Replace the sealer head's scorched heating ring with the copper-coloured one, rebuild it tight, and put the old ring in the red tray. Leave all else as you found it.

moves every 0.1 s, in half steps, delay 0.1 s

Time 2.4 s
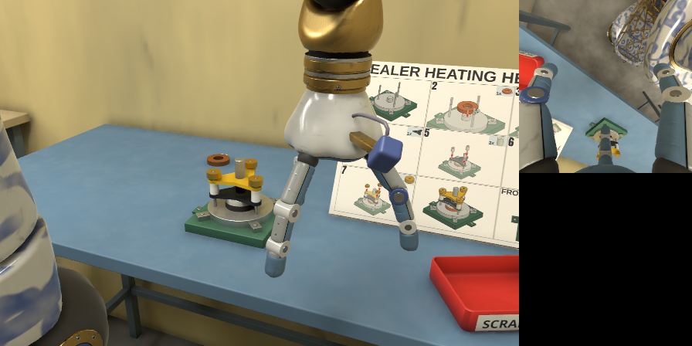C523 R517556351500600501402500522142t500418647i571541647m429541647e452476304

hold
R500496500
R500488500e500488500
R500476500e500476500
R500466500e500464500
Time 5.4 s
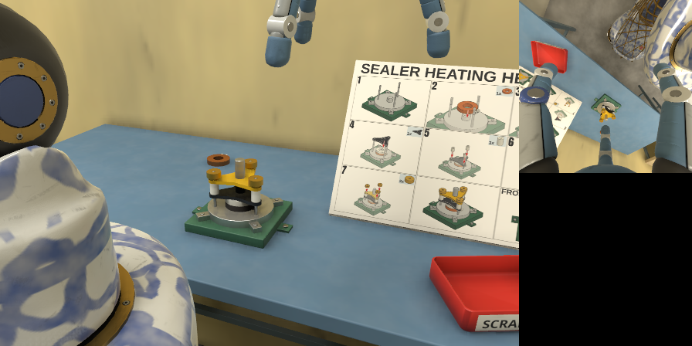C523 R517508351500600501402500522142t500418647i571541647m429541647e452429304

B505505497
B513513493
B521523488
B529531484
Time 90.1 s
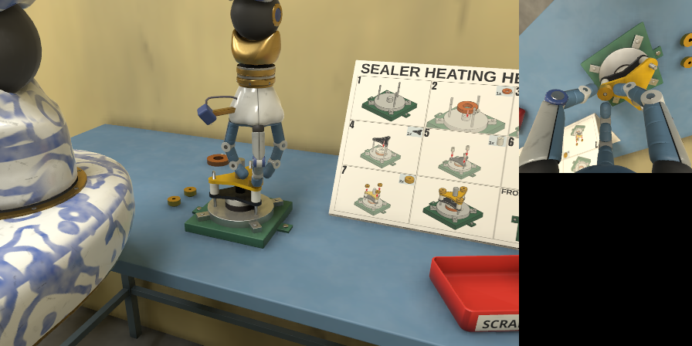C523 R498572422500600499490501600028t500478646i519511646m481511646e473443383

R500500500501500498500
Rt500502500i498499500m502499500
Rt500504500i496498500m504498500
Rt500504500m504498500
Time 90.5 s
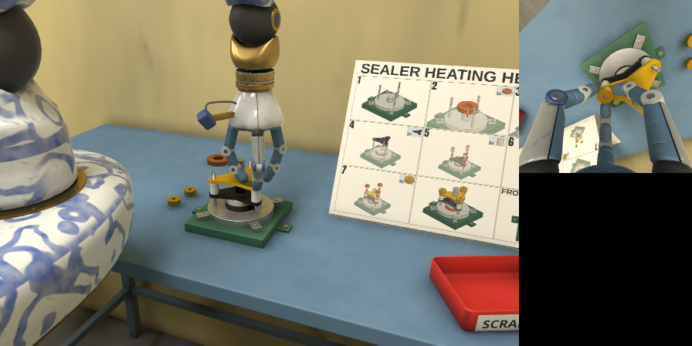C523 R498572422500600500490500600026t500479646i518510647m482511646e472442384

Rt500505500i496498500m504497500
Rt500501500i499499500m500499500
R500500500t500506497i492495496m508495496
Rt500512494i484491491m515491491
Rt500517492i479488487m520488488
R500500500500496500500t500513494i483490490m516491491
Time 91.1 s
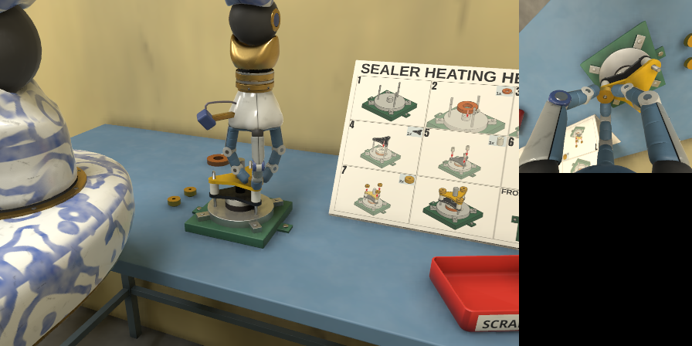C523 R498572422500600500490500600019t500482646i515509646m485509646e472442384

R500498500500476500500t500511495i487491493m513492493
R500498500500456500500
R500498500500450500500m514493493
R502500501500452500500t500512494i487488491m517493491
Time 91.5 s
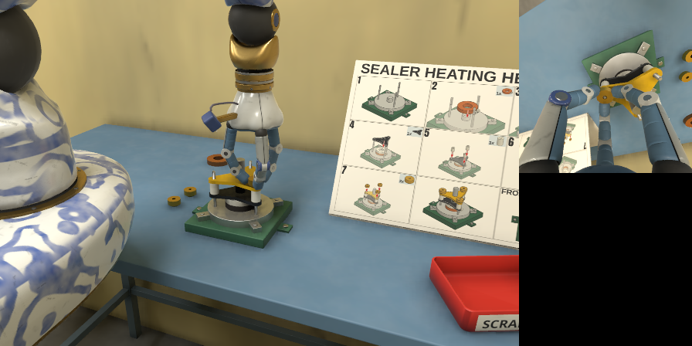C523 R498572422501600500466501594020t500482646i513511646m483507646e474443382

R502500501500460500500t500514493i486486490m521494489
R504498502500466500500t500516492i485485489m524494487
R501498503500474500500i485484489m523495488
R500498500500480500500i485483488m522497489
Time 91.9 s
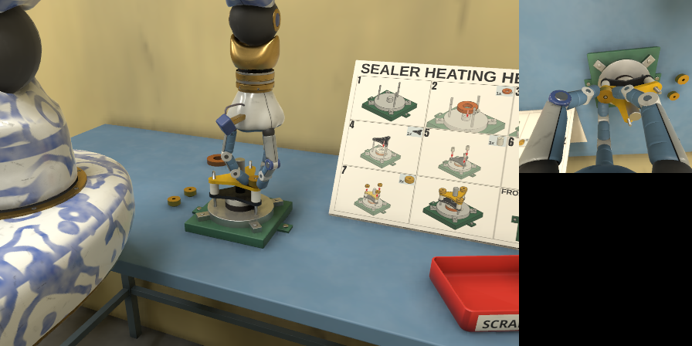C523 R498572422501600499443501582018t500483646i513512646m484504645e475444380

R498498499500482500500i485482488
R498498499502482501500
R498498499502482501500i486480488m523500489
R500498500500482500500
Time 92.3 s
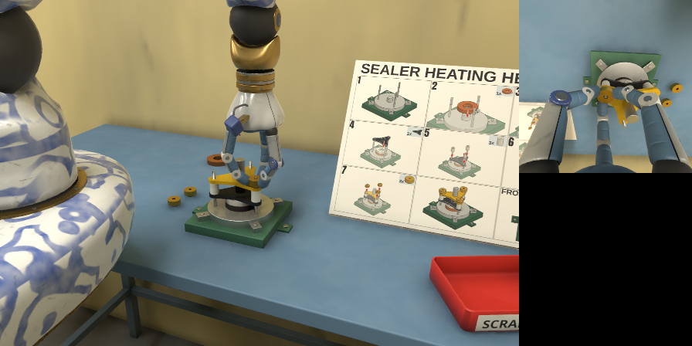C523 R498572422500600500433500574018t500483646i512512646m484504645e476444379

R499498502500482500500i488478488m524502489
R497498501500480500500
R498498499500480500500i488477488m524504489
R498498499500480500500e505504489
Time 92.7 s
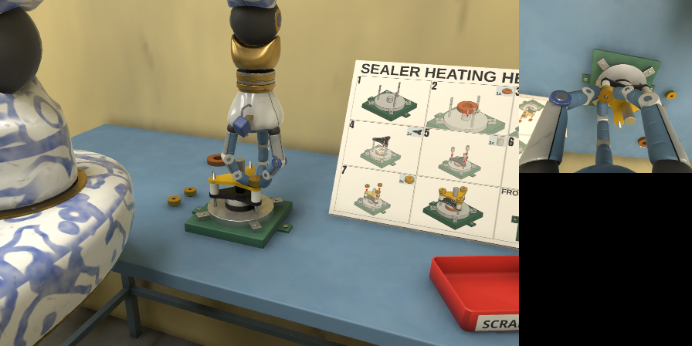C523 R498572422500600500424500565018t500483646i513513646m484503645e477445378

R498498499500480500500t499514493i489475488m525505490
R498498499500482500500
R498498499500482500500
R498498499500480500500
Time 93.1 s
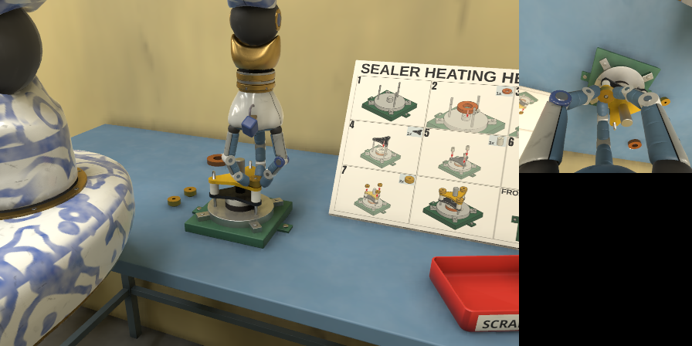C523 R498572422500600500417500555018t500483646i514512646m484503646e478445376

R498498499500480500500
R498500499500482500500
R497500497500488500500t499515493i482481487m520501490
Rt499514493i478487487m516498491
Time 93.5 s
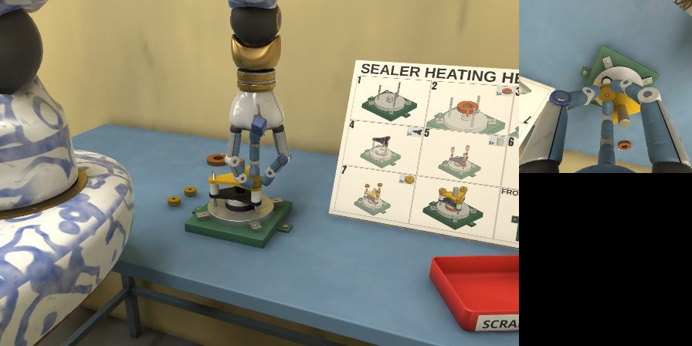C523 R499572423500600500411500545019t500483646i522502647m491511645e478446376

Ri476491488m514495492
hold
R498498499500500500500i475492487m513493492
hold
Ri474493487m512493492
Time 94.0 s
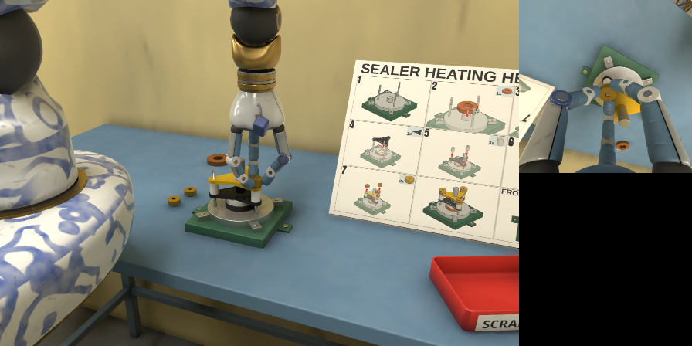C523 R499572423501600500410500544019t500484646i522503647m492511645e478446376

Ri473494487m512492492
R500500500
Ri472495486m511492492
hold
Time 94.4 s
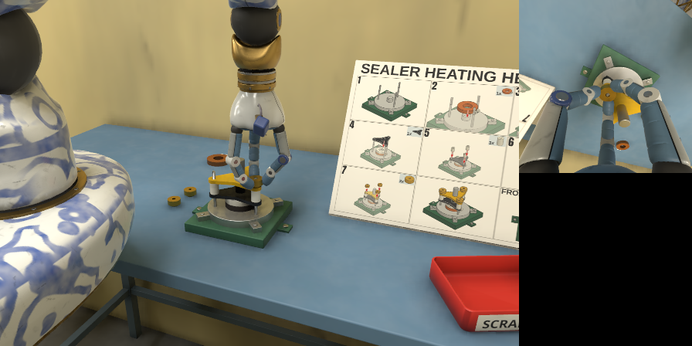C523 R499572423501600500410500544019t500484645i522504647m491511645e479446376

Rt501513493i472495486m511491492
Rt501512494i473493487m511491493
R498498499t500506497i487497495m506496497
R495498496t500499500i500499500m501501500
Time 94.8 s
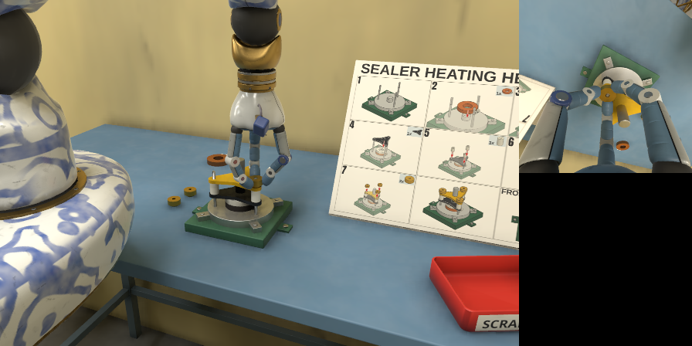C523 R499572423501600500410500544019t500484646i521506647m489510645e479446376

R494498495i501500500m500501500
Rt500499500i502500500m500502500
R497500497t500499499i503501500m500502499
Ri502501500
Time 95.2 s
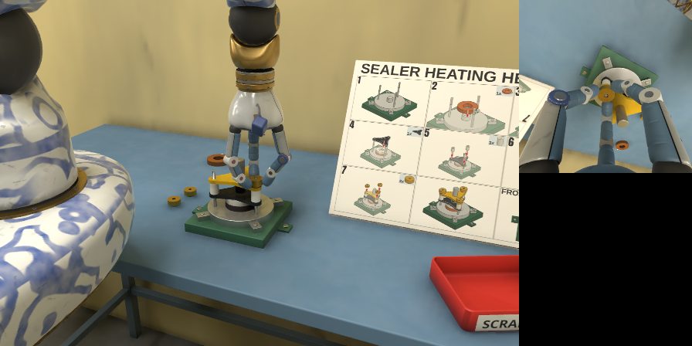C523 R498572422501600500410501544024t500480646i523506647m486511646e478446375

hold
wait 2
Rt500501500m502500499
R500490500m503500499
R501474498t500498501i498502500m500499500
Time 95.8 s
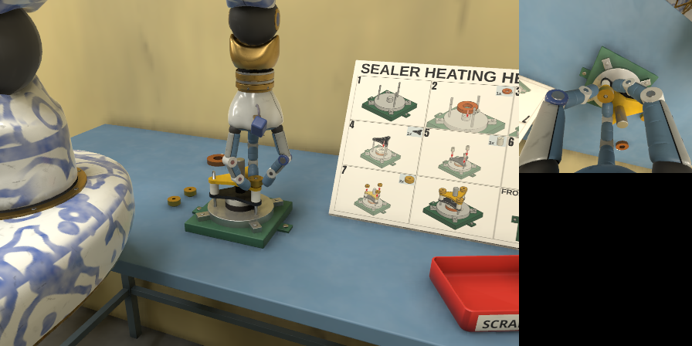C523 R498572422501600500410500544026t500480646i524506647m486512645e478445375

R501462498497510501500i490502500m496498501
R500460500499526502500i486499500
R500468500500556500500t500506498i490498496m504494498
R500482500500588500500t500502500i497499499m501498501
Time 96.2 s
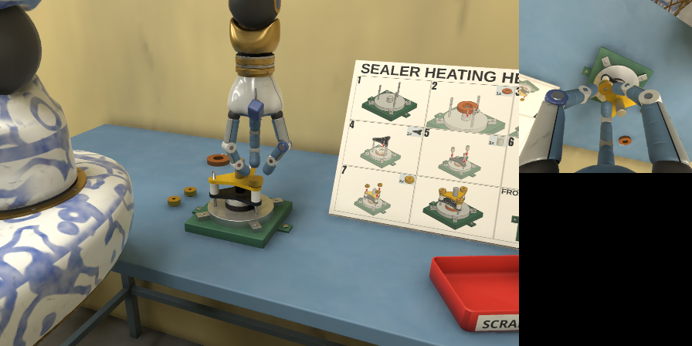C523 R498564422500600500417500556022t500478646i514508647m483510646e471441374

R500494500500608500500t500507501i497498500m503498501
R502498501500616500500t500507501m502499501
R500500500500616500500t500504500m504498500
R500500500500616500500t500503500
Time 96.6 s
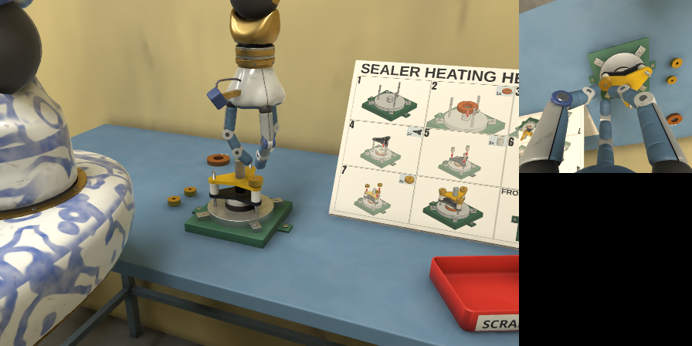C523 R498563422500600500482500598011t500486647i511506647m487507646e466438380

R500500500498614499500t500506497i491495495m509495496e486496520
R500498500498614499500t500502500i499500500m502499500
R501500498500616500500t500504498i495497497m505497497
R500500500500616500500t500507496i490495494m510495494
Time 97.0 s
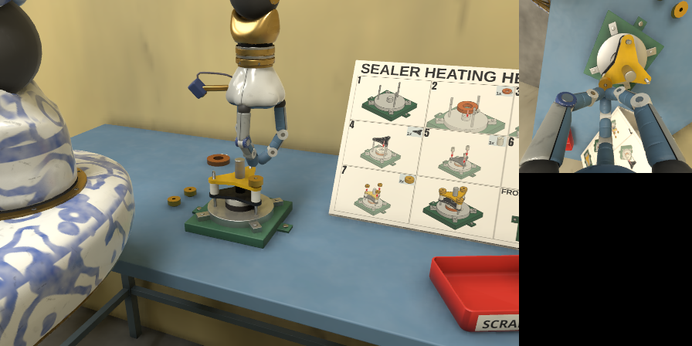C523 R498563422500600500562500578002t500490646i507504645m492505645e463437385

R500500500500616500500t500499501i503502501m499501501
R500500500501616498500
R498500499499616497500
R498500499498616499500
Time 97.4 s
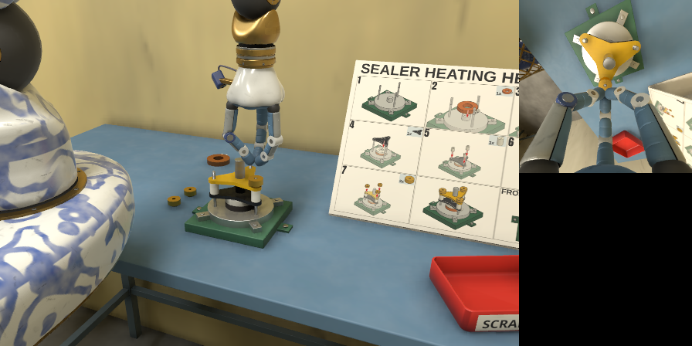C523 R498563422501600500600499504004t500489646i509505646m492505646e459437389

R500504500500616500500
R501512498500614500500e500504520
R500520500500616500500e503506523
R500522500499614497500e501508527
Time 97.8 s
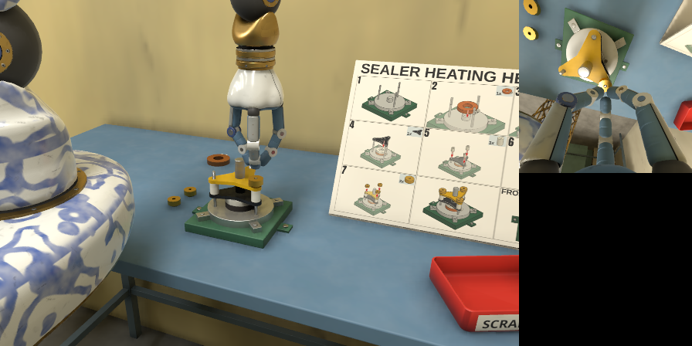C523 R498565422500600500568500427006t500489647i510505646m491505646e459438394

R500522500499586497500e502510525
R500524500500540500500
R500520500500478500500
R501512498500420500500
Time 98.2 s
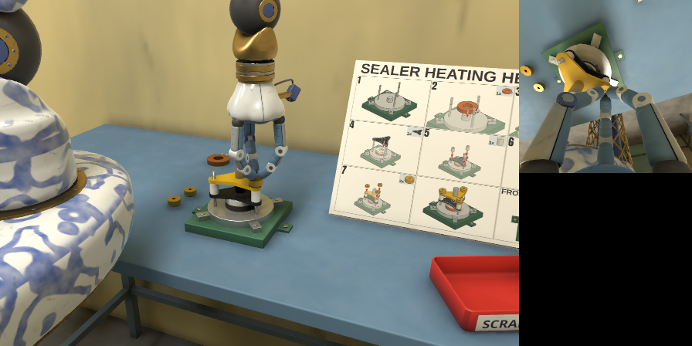C523 R498569422500600500527500404005t500490646i509506646m491505646e460439397

R499510497500386500500
R499510497499378502500
R501510498499376502500i501499501m500501501
R501510498499376502500t500499501
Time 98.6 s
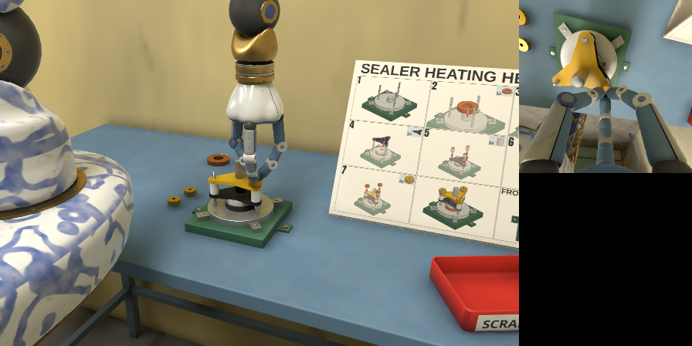C523 R498569422500600500588500452005t500490646i509506646m491505646e463439393

R501510498500374500500e528508473
R501510498500374500500e530508472
R501510498499374502500t500499501i502499501e530510472
R501510498499374502500m499502501
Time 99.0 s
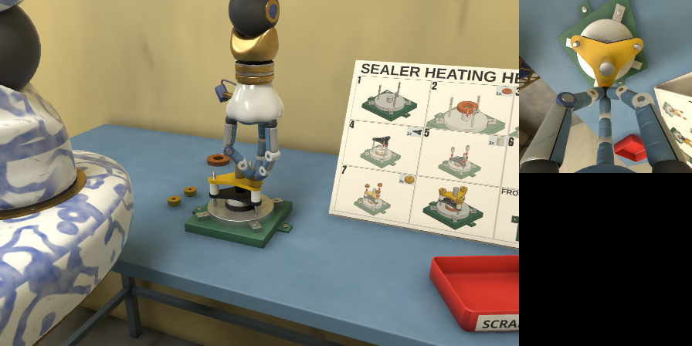C523 R498569422501600500592499539005t500489646i509506646m491505646e468440387

R501510498499376502500t500499502i502499502
R501510498500378500500
R501510498500378500500m499502502
R502512501499376502500
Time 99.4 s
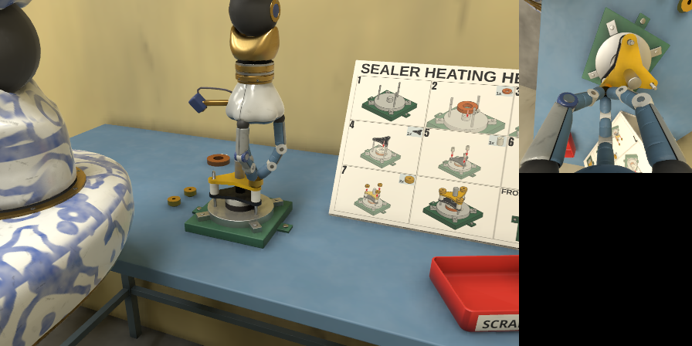C523 R498569422501600500528500596005t500490647i508506647m491506647e471441381

R502512501499374502500t500498501i503499501m499501501e536522464
R502512501502376501500
R502512501502376501500
R502512501500376500500i503499501m498501501
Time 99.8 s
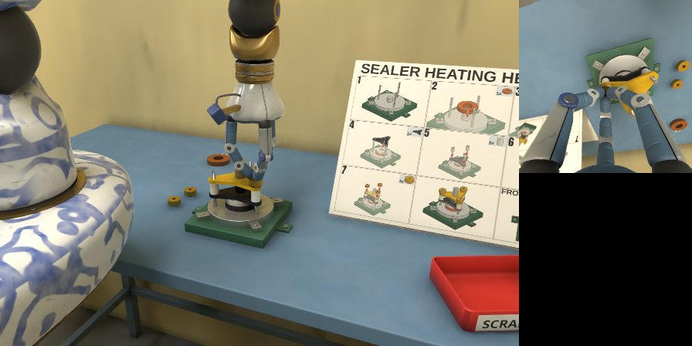C523 R498569422500600500442500582005t500490647i509505647m491506647e477445373

R502512501500374500500t500498501
R502512501499374502500e537534462
R502510501501408503500i504499501
R502510501502456501500t500497501
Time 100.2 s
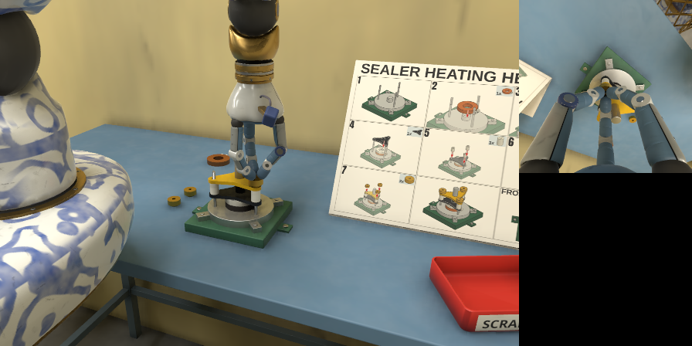C523 R498569422501600499401501516005t500490647i509505647m491505647e481448368

hold
Rt500497501m497501501
hold
R502510501500468500500i504500501
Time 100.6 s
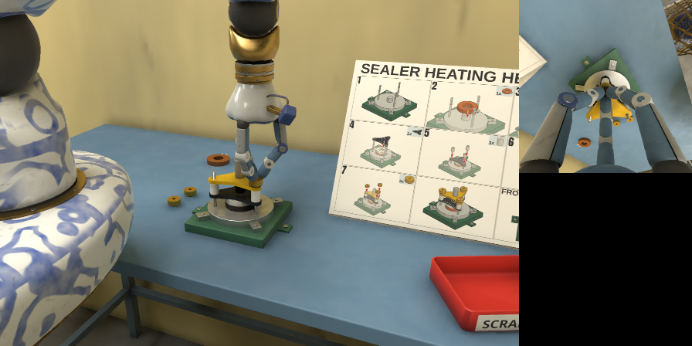C523 R498569422501600500400501497005t500489646i509505646m491505646e482450365

R502510501500420500500
R502510501499386502500
R501510503499376502500e535542466
R501510503500408500500i503501502m497501502e528534473
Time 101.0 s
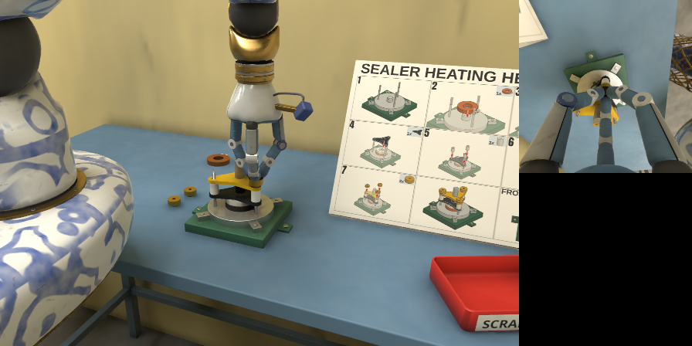C523 R498569422500600499419500441005t500490646i510505646m491506646e487455360

R502510501500456500500
Rt500496502
hold
Rm496501502
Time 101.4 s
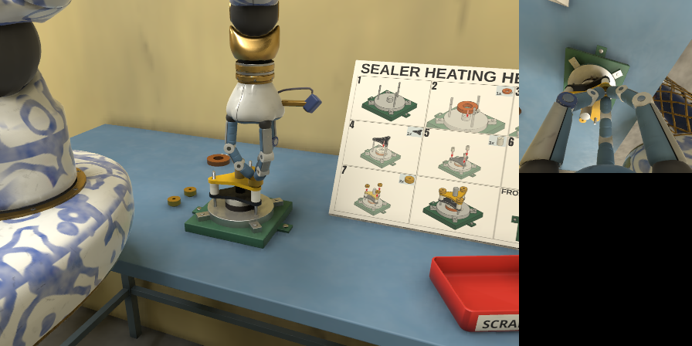C523 R498569422500600499440500420005t500490646i510505646m491506646e488457358

R501504503
R501496503
R500492500500530500500i502502502
R501494498500578500500t500501500i500501501
R500496500501608498500t500502499i498500499m502499499
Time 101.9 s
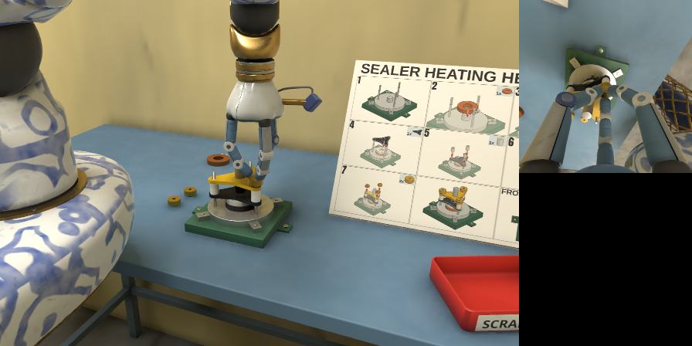C523 R498568422500600499433500425011t500486648i512506648m488506648e487456359

R501498503501620498500t500503499
R500500500500622500500e475472535
R501500498500622500500m502500499
R500500500500622500500
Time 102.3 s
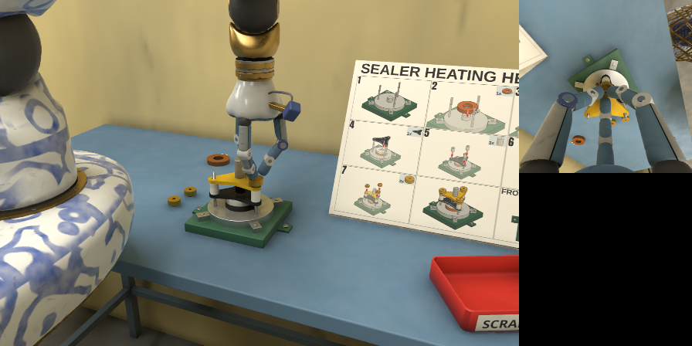C523 R498568422500600500400500500007t500489647i510506647m489506647e481449366

R499500502500620500500i499500500
R500500500500622500500e476482533
R501500498498620499500
R500500500498620499500
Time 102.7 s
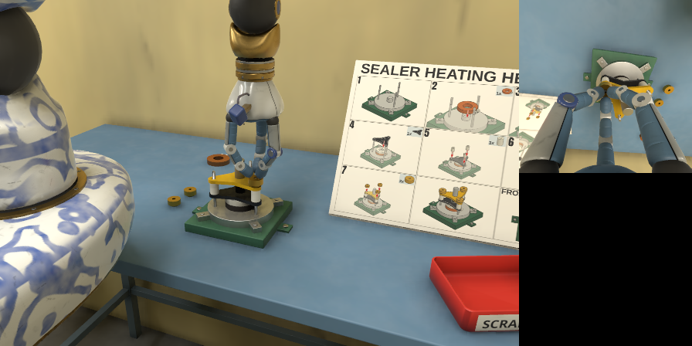C523 R498568422500600500447500585006t500489647i509506647m491506647e474443375

R500498500500622500500
R500498500500622500500
R500500500500620500500e482492525
R500500500500622500500
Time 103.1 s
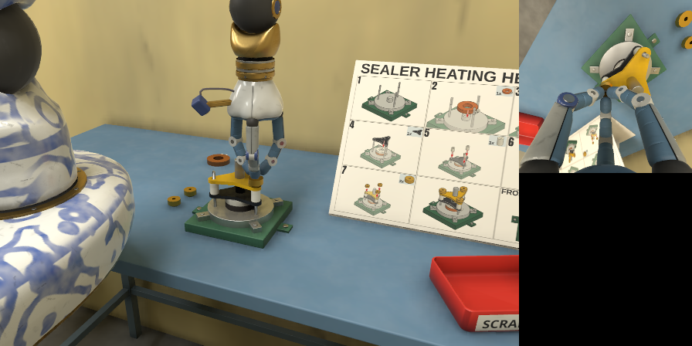C523 R498568422500600500534500594006t500489647i509506647m491506647e469440382

R501500498500622500500
R500500500498622499500
R500500500498620499500
R500500500499620497500
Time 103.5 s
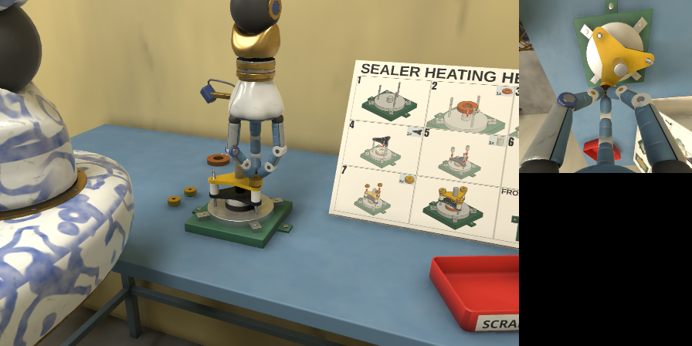C523 R498568422500600500595500533006t500489647i509506647m491506647e465439388

R498500499501622498500e486496522
R500500500500622500500
R501500498500622500500
R500500500498620499500
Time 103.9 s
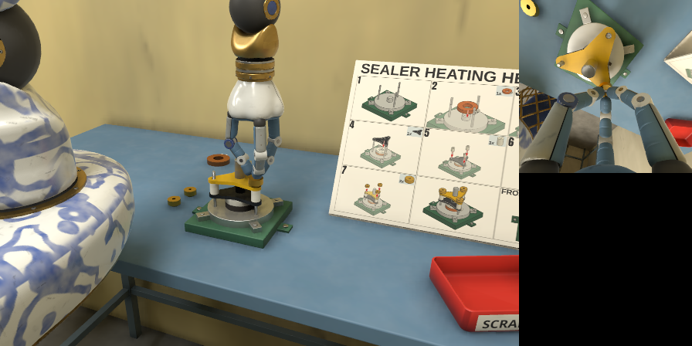C523 R498568422500600500584500446006t500489647i509506647m491506647e462439393

R498500499498622499500
R500506500499590497500
R500514500501540498500
R500514500500478500500e516508494
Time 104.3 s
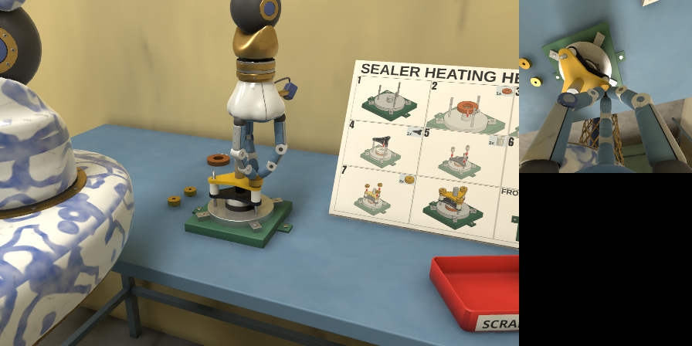C523 R498569422500600500526500404005t500490647i509506647m491506647e459439398

R500512500499420502500t500499500
R500512500499386502500i501499500
R498512499499378502500
R498512499499376502500
